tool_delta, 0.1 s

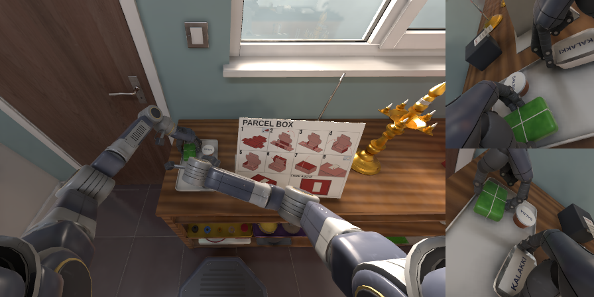R -67 600 359, 1 100 0, 17 0 99, 81, tips 15 -2 125, 23 97 127, 6 90 125, -10 42 56, -22 41 51. L -155 600 490, 0 100 0, -98 -1 -19, 53, tips 15 -12 125, 24 -80 126, 7 -81 125, -10 -42 56, -22 -42 51. Base. Head 0 50. Camera 631, 0 77 64, 100 0 0

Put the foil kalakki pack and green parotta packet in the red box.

R498499453500501498485t500511501i500498501m500491499r500500500l500500500 L503502450501499498485t501484498i499506499m500508499r500501501l501501501 B500500500
